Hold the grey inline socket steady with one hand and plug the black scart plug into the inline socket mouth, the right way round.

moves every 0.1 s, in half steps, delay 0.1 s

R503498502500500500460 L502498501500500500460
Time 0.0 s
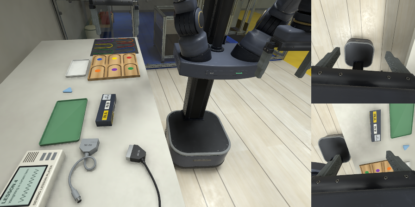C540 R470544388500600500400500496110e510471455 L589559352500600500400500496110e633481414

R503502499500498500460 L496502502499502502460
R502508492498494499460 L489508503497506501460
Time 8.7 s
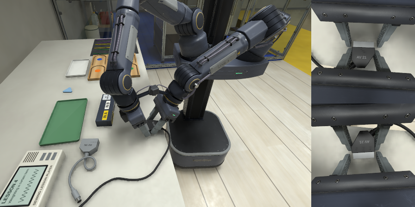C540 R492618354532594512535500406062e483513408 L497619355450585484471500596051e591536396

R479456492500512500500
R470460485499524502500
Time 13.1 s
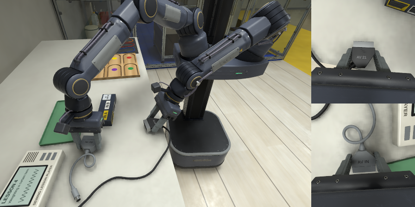C540 R448616331499599487400500504053e489524397 L499617356448584484470500595051e593533395

R537490524500548500500 L521488512497498510500
R539494528500552500500 L521492512498498508500
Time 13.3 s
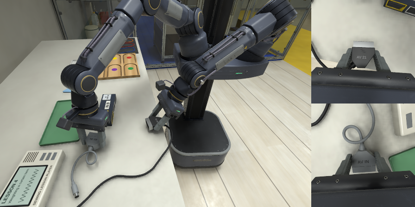C540 R452615333497599487402500520053e491518397 L501615357445581482470500595051e595529394

R541496529500552500500 L516494509499498506500
R541498529500554500500 L512496507500500504500
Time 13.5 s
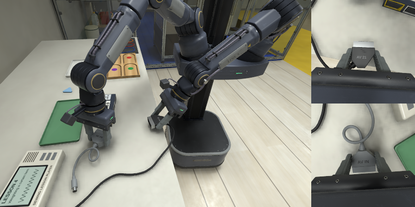C540 R456615336495599488408500539053e495514397 L502615358443580481469500595051e597526394

R539498528500554500500 L506496506499500502500
R541498529500554500500
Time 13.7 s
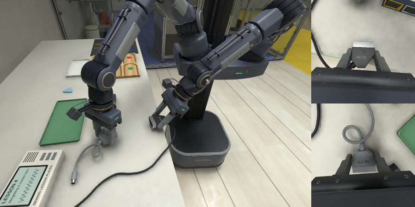C540 R460615339492599489417500556053e499509397 L503615358442579481469500595051e599525393

R543496530499554502500
R544496528500554500500
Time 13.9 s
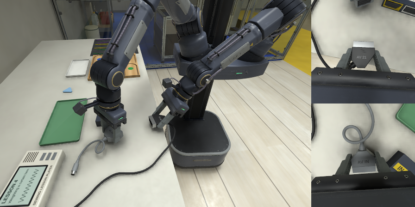C540 R464615342490599490430500572053e503506396 L503615358442579481469500595051e599525394

R540498526500552500500 L503498502
R538502527500548500500
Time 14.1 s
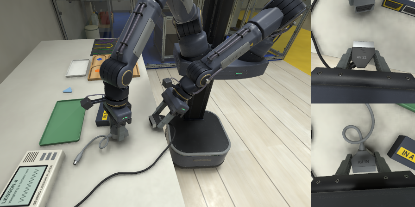C540 R469615344488599492445500584053e508503396 L503614358442579481469500595051e599525394

R531506523500538500500
R521512515502526501500
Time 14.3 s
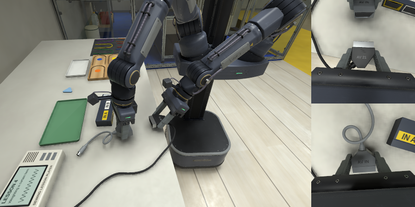C540 R472616347487599494460500592053e513502395 L503615358442579481469500595051e599525394

R511516509502516501500
R507516504500506500500
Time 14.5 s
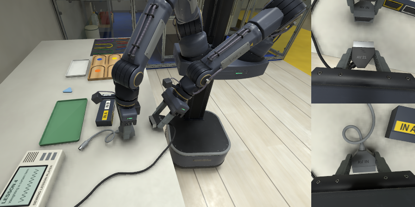C540 R474617348486599496468499595053e515502393 L503615358442579481469500595051e599525394

hold
R502504501500500500512
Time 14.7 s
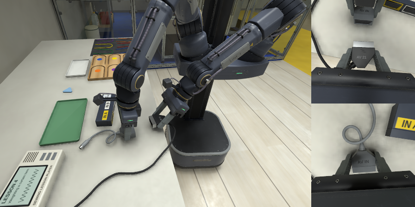C540 R474619348487599496470499595053e516503392 L503615358442579481469500595051e599525394

R502500501
hold
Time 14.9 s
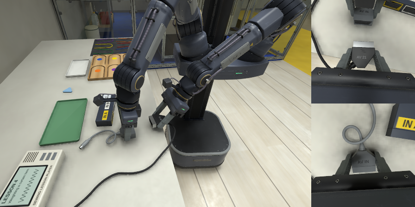C540 R474620348487599496470499595053e516503392 L503615358442579481469500595051e599525394

hold
hold
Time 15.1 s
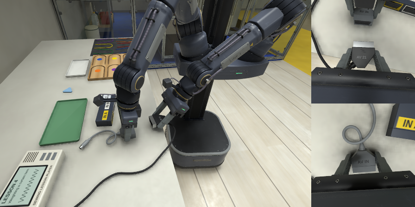C540 R474620348487599496470499595062e516503392 L503615358442579481469500595051e599525394

hold
hold
R501496503501500494500
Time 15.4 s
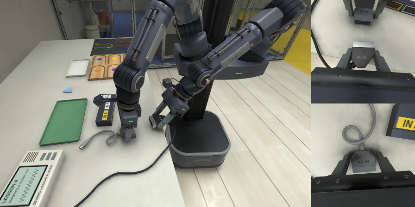C540 R474619348486599496470499595065e516503392 L503615358442579481469500595051e599525394

R499494502504500486500
R497490501508500475500
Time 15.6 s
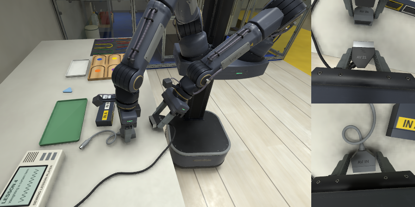C540 R474619348490599497470499595065e515504392 L503615358442579481469500595051e599525394

R497484501511500465500
R496480500513500454500
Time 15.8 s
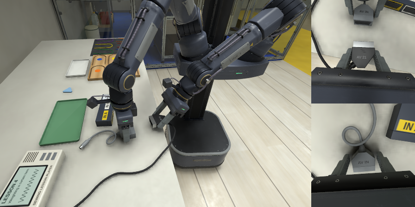C540 R474618348500600501470499595065e510505393 L503615358442579481469500595051e599525394

R494478499516500449500
R494478499515500451500
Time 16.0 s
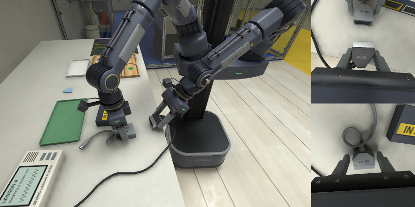C540 R473616348517598506470500595065e503509394 L503615358442579481469500595051e599525394

R496478500513500454500
R497482501510500467500
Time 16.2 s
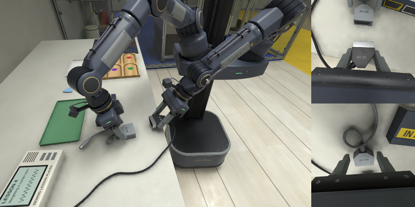C540 R472614347534593511470500595065e497517394 L503615358442579481469500595051e599525394

R501488503506500478500
R503494502503500488500
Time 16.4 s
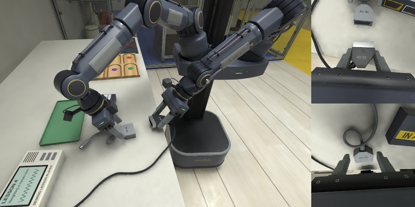C540 R472612347544589514470500595065e492525393 L503615358442579481469500595051e599525394

hold
R501498503
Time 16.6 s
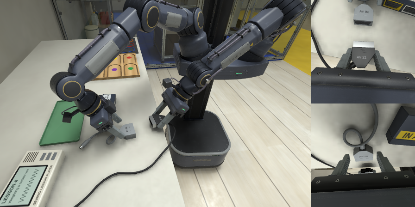C540 R472612347547587515470500595065e490529394 L503615358442579481469500595051e599525394

hold
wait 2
R505502503
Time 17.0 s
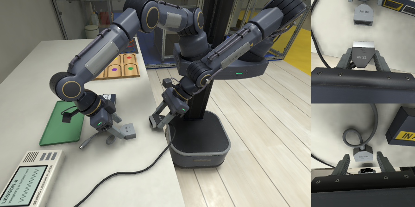C540 R471612347547587515470500595065e490529394 L503615358442579481469500595051e599525394

R509508505
R512518507
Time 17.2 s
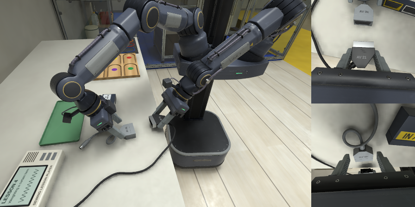C540 R472613347547587515470500595065e490529394 L503615358442579481469500595051e599525394

R515524506
R517524507
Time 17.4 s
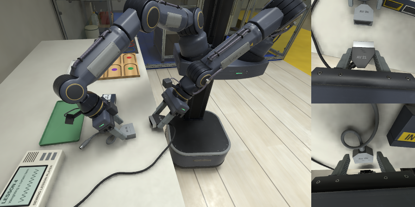C540 R473615348547587515470500595065e490529393 L503615358442579481469500595051e599525394

R515520506
R510512506
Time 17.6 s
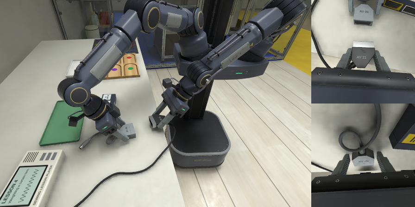C540 R475618348547587515470500595065e491529393 L503615358442579481469500595051e599525394

R505504503
hold
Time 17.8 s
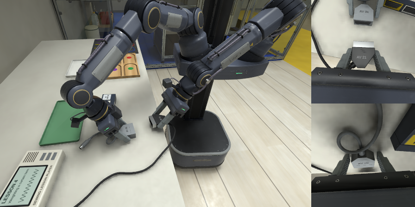C540 R475619348547587515470500595065e491529393 L503615358442579481469500595051e599525394

R502498504500500500460
R502498504500500500460
R501498503500500500460
hold
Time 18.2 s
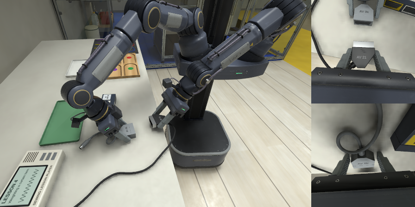C540 R475619349547587515470500595065e491529393 L503615358442579481469500595051e599525394

hold
R502498501500500500460
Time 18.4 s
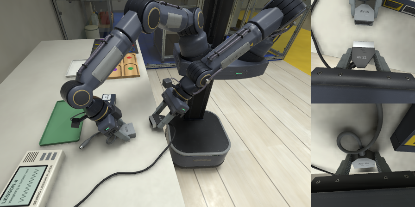C540 R475619349548587515469500595053e491530393 L503615358442579481469500595051e599525394

R502496501500500500490
R503492502500500500490
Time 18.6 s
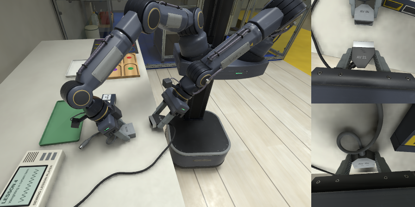C540 R475619348548587515469500595053e491530393 L503615358442579481469500595051e599525394

R503486502500500500490 L502500501
R511480504500498500500 L500500500
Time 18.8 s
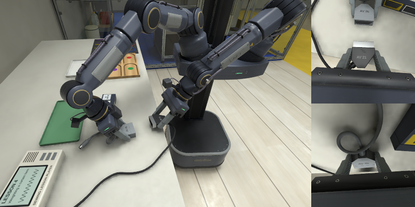C540 R475619348548587515469500595053e491530393 L503615358442579481469500595051e599525394

R521478508 L497500501499500502500
R533478510499496502500 L491500499
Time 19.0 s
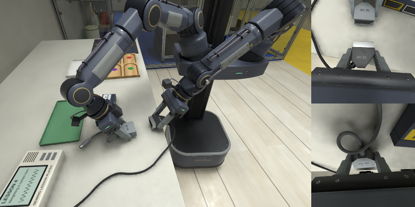C540 R477617349548586516469500595053e491528393 L503615358442579481469500595051e599525394

R540482514500494500500 L488500497
R537490512 L488498497
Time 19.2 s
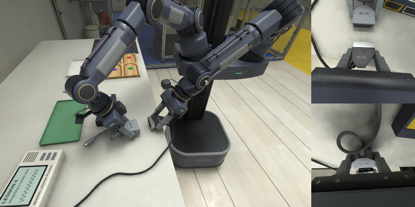C540 R480615350547587516467500594053e493523393 L501615358441578481470500595051e598526393

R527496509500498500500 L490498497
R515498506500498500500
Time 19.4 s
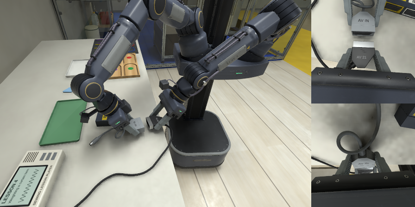C540 R484614351547587517466500594053e495520394 L500615357441578481470500595051e597528394

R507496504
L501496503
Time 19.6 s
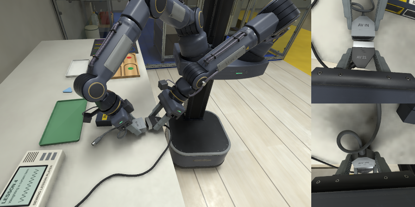C540 R485615351547587518465500594053e496519394 L499615357441578481470500595051e597529394

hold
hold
